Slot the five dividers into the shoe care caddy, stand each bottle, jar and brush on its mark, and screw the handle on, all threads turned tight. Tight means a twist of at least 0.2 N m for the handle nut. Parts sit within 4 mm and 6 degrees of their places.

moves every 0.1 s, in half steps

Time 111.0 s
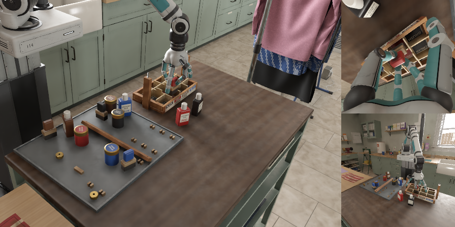C535 R519672564500600500417499556015t500483646i589471645m509512646r491512646l411471645e439546563

R498534501499502498500
R496534500m500491496r499492497
R496526500
R497516499
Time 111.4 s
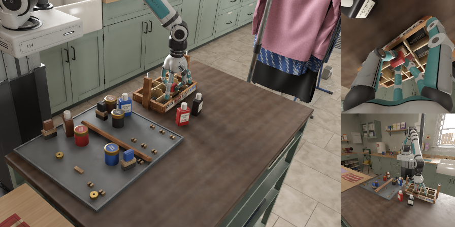C535 R519679564500600500417500556015t500483646i589471645m509512646r491512646l411471645e441550564

R497508499t500510495m499494497r500494498
Rt500503498m500498499r500498499
Rt500499500m501500500r499500500
Rm501500500r499500500
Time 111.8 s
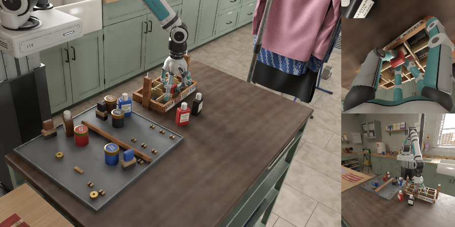C535 R519681564500600500417500556018t500481647i589471645m509513647r491513646l411471645e442551564

Rt500499500m501501500r499501500
Rr499501500
R497496499t500497500i504499498m503503500r497503500l496499498
Rm503503500r497503500
Ri506498497l494498497
Ri511496493m501502500r499502500l487496493
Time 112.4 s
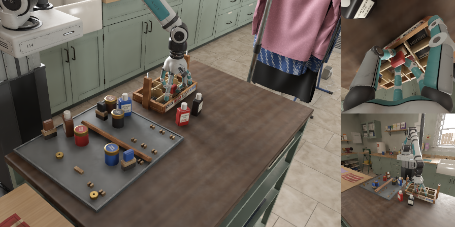C535 R519681564500600500417500556026t500478647i593470643m512516646r488516646l408470643e442550564

R496488502i513496492l488496493
R496472500i512496492l486495491
R495442493t500497500i509497493m502503500r498503500l490497493
R492414486t500493500i507497494m504506500r496506500l493497494
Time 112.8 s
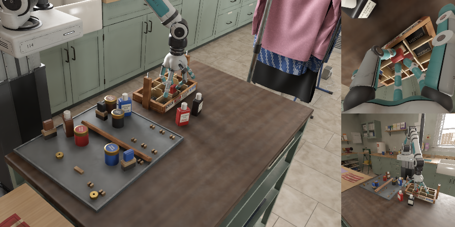C535 R519675563500600500417500556028t500477647i607465634m513518646r487518646l391465633e439547563

R482400466500504500500t500491500m506508500r494508500l497499497
R468404442501510502500t500489500i503499497m507509500r493509500l498499498
R456422419501512502500m505507500r495507500l496499496
R449444402500514500500l496499496
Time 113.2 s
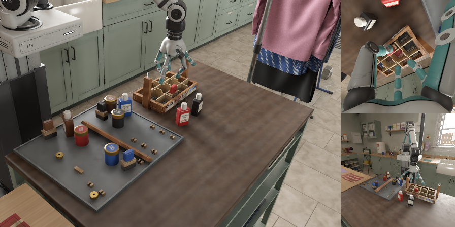C535 R513655552500600500421500561052t500465647i612464630m520527646r480527646l389464631e429534558

R446464393500516500500
R441478388498516501500l497499497
R441492386498516501500
R441502386498516501500
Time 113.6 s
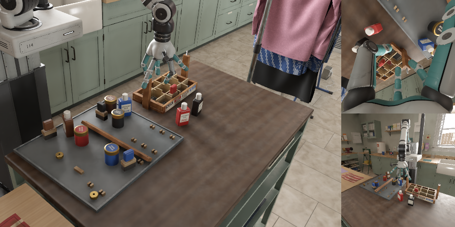C535 R501650527501600500429501570055t500464647i612464629m521529646r479529646l389464631e420528549

R439510387501516502500
R441514386500516500500
R441520388498516501500
R442526390498516501500
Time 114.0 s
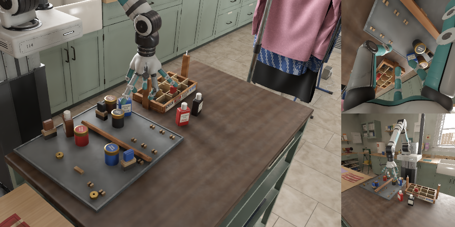C535 R489654502500600500438500578055t500464647i612464629m521529646r479529646l388464630e416528538

R442532390498516501500
R442536390498516501500
R444542393498516501500
R444548395500516500500
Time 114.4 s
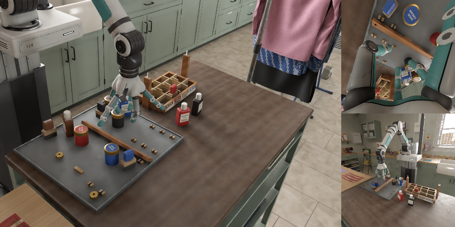C535 R477662478500600500448500585055t500464647i612464629m521529646r479529646l388464630e415534526

R452548407500514500500
R461546425497510499500
R473540450497506499500
R482532473498504501500
